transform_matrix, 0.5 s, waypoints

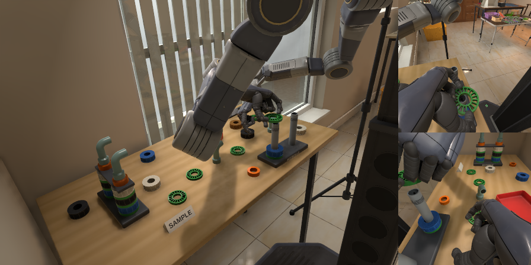R 333 -69 74, -60 9 -79, 17 98 -2, 43, tips 15 7 120, 15 87 120, 6 44 74, -10 40 64, -22 40 57. L 226 -13 169, -60 2 -80, 3 100 1, 32, tips 15 -15 111, 15 -78 111, 6 -45 63, -11 -43 56, -22 -42 51. Base. Camera -208 634 534, 70 -54 -46, -65 -76 -9
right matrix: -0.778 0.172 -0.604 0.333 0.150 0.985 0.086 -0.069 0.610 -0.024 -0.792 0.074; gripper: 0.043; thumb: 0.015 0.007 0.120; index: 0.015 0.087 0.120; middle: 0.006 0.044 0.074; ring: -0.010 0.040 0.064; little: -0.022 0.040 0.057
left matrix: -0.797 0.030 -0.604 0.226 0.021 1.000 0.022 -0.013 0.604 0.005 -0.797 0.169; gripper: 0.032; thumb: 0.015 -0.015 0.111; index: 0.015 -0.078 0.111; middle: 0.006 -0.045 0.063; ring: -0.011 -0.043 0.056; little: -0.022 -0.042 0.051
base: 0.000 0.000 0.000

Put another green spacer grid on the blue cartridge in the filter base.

right matrix: -0.785 0.176 -0.595 0.409 0.143 0.984 0.102 -0.102 0.603 -0.004 -0.797 0.067; thumb: 0.015 0.007 0.119; index: 0.015 0.086 0.120; middle: 0.006 0.043 0.074; ring: -0.010 0.040 0.066; little: -0.021 0.039 0.059
left matrix: -0.797 0.002 -0.604 0.227 -0.002 1.000 0.005 -0.031 0.604 0.005 -0.797 0.155; gripper: 0.016; thumb: 0.017 -0.023 0.110; index: 0.016 -0.071 0.109; middle: 0.006 -0.044 0.063
